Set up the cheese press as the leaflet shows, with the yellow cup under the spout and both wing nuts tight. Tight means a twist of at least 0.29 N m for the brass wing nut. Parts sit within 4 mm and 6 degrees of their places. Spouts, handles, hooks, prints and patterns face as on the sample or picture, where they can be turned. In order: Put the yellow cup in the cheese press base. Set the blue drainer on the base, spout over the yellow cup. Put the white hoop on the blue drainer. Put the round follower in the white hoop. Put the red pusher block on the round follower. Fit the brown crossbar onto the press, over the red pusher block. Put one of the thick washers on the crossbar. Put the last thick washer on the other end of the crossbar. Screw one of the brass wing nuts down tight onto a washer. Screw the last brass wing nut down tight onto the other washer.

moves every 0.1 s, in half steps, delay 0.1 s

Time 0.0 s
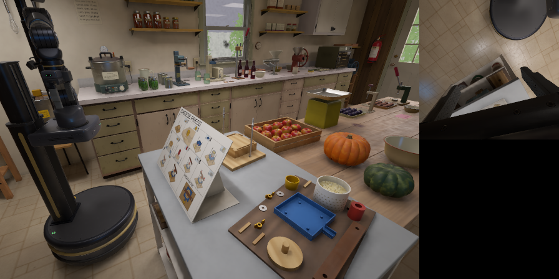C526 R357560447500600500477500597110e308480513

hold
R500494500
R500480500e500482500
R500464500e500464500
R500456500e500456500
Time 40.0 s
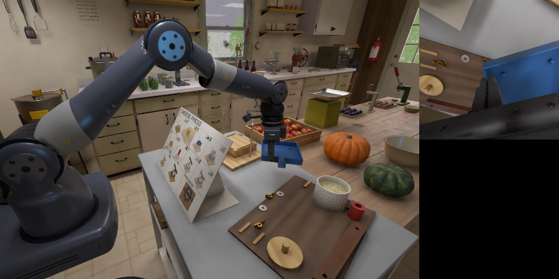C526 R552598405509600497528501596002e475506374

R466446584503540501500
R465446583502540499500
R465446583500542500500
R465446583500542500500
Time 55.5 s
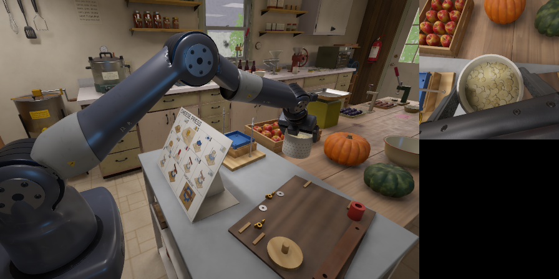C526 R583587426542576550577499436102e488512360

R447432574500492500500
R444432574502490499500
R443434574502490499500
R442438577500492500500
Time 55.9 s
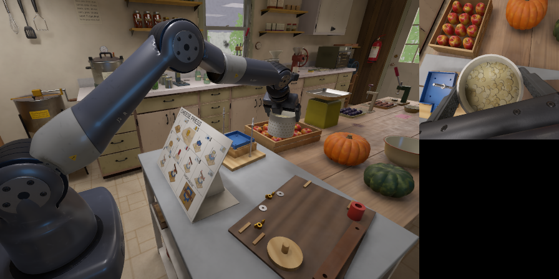C526 R572573443538576552581499442102e481507366

R441448580500492500500
R438456586502490499500
R436466587502490499500
R436478587502490499500
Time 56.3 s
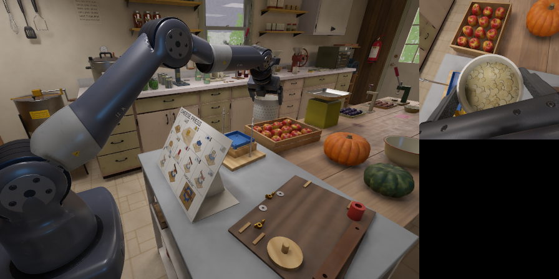C526 R559562461535576554585499447102e475506373

R434488588502490499500
R437502585502490499500
R440518583502490499500
R450542568502492499500
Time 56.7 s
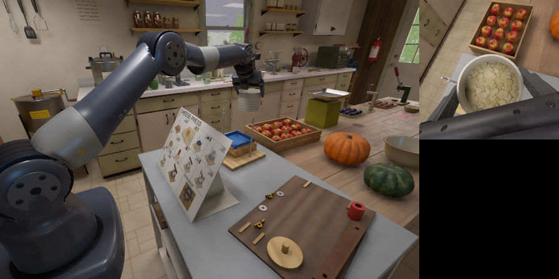C526 R545561481531576557589499453102e471512383

R460564552502494499500
R474578532
R485584515501498502500
R495586503
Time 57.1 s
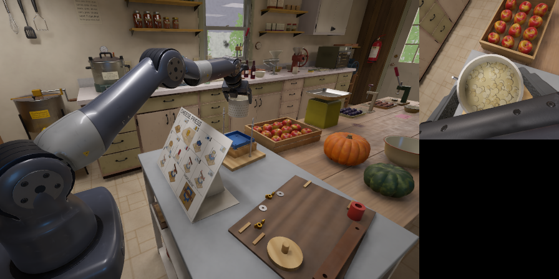C526 R536574494529576559591499457102e469521391

R498586496
R498586496
R500580496
R500562496
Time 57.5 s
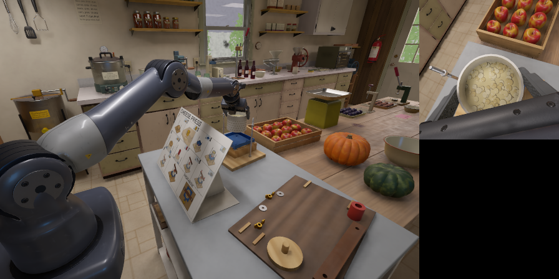C526 R535594495528576559591500458102e470528393

R500542496
R498516496
hold
hold
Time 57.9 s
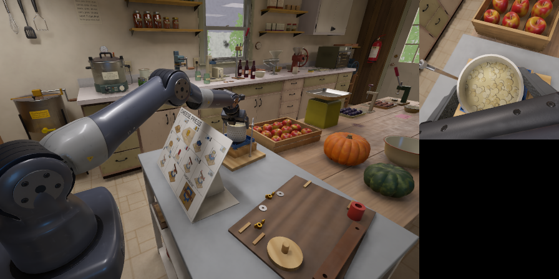C526 R535605494528576559591500458102e471534395

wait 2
R500494496
R500492496
R500492496
hold
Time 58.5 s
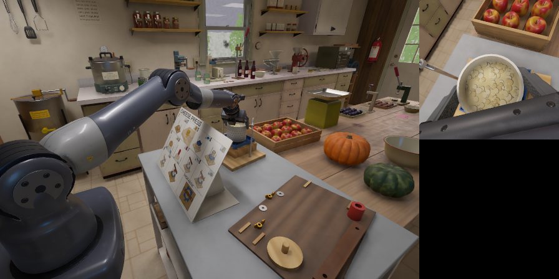C526 R535605494528576559591500458102e471533394

hold
hold
R498500496
R498504496
R498508496501500497500
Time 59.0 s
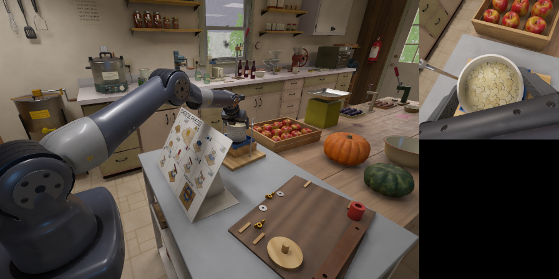C526 R535606494528576559591500458102e471533394

R498506496
R498506496
R499504498
R501506497
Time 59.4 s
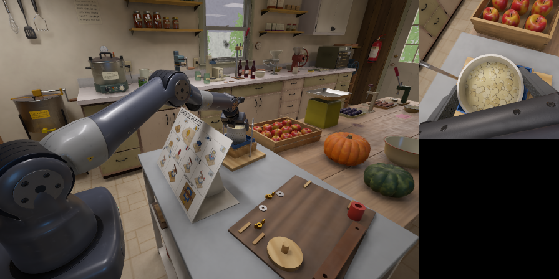C526 R535608494528576559591499458102e471534395

R498506496
hold
hold
hold
R498496496
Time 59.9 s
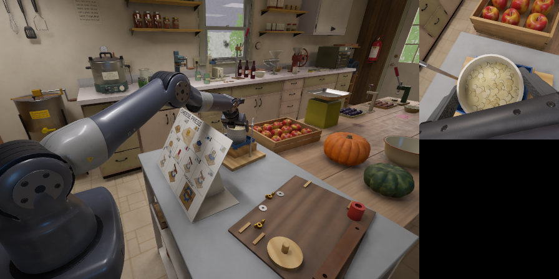C526 R535609494528575559591499458102e471535395

hold
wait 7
R499498498500500500510
hold
hold
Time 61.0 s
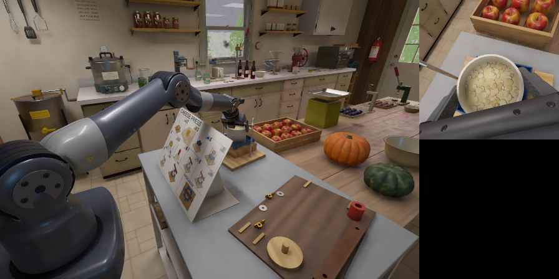C526 R535609494528576559591499458107e471535395

hold
R500488496
R501472497
R500450496
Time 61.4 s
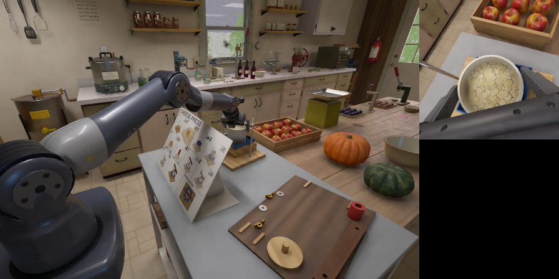C526 R535608494528576559591499458110e471535395

R499432494
R500422487
R501418477
R502420462
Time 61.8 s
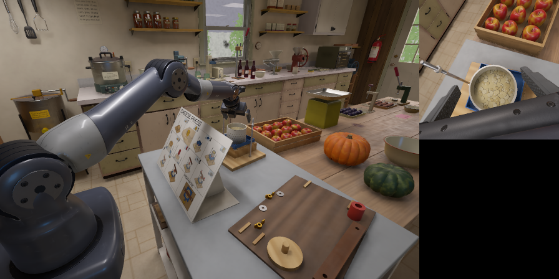C526 R535594493528575559591499458110e470527393

R503424451
R504432436500498500460
R505442422500498500460
R508454407498500501460
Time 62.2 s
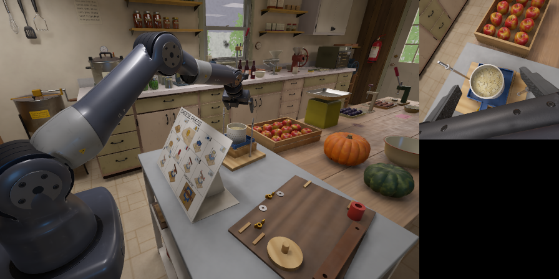C526 R536578481528575559591499459102e468512385

R507468400498500501460
R509476395500498500460
R509482391500498500460
R508488389498498501461
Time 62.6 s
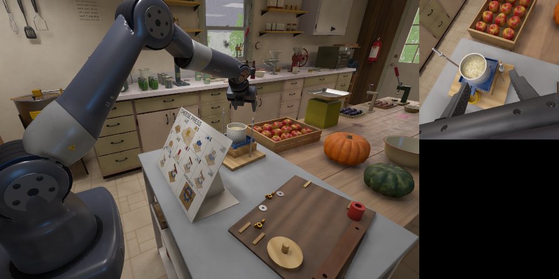C526 R539572460528576559591499459066e466497372

R509494391
R510500392
R510506392
R509510391
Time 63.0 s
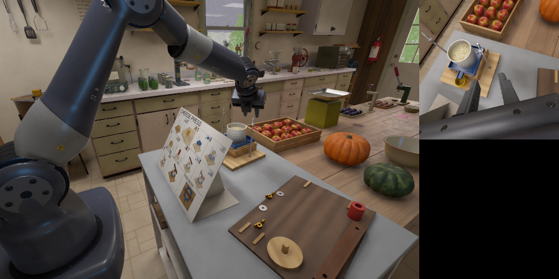C526 R541571436527576559592499460032e464487359

R508516393500498500500
R510522392
R509528395
R508532398
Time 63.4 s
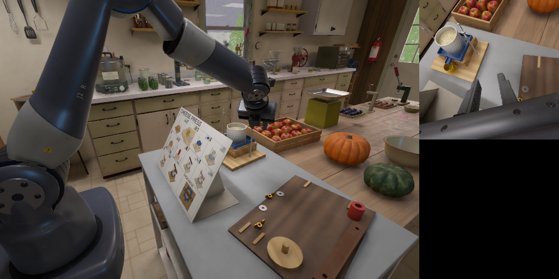C526 R543575413526576559592499460032e465483348

R507536396498498501500
R508538398
R510538397
R510538397
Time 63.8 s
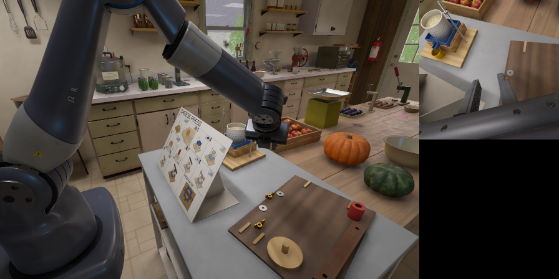C526 R545584391525576559592499461032e468483339

R510536397
R506538399
R508538398497498499500
R508540402
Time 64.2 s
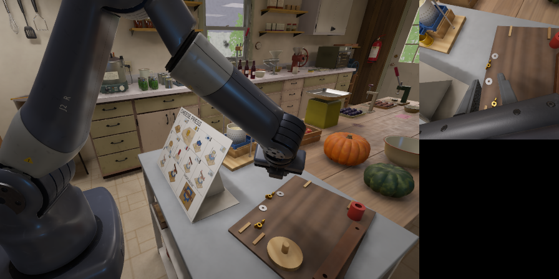C526 R548592368525577559592500462032e473486330

R509544404
R509552416500500500500
R506566428
R504578445
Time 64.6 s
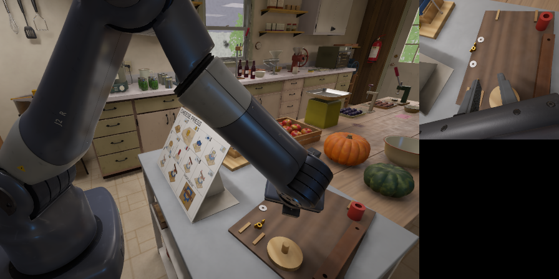C526 R550603349524577559593499463032e480491320

R504582466
R501574481
R499554494
R499532498
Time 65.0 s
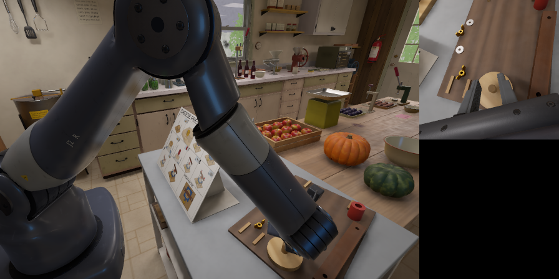C526 R551619342524577559593500463032e489502314

hold
hold
hold
hold
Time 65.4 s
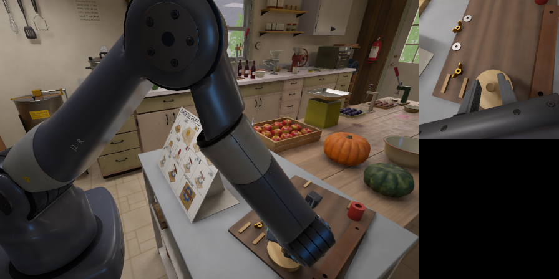C526 R551622342524577559593499463032e492505313

hold
R496500502
hold
R498500501
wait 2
R496512502
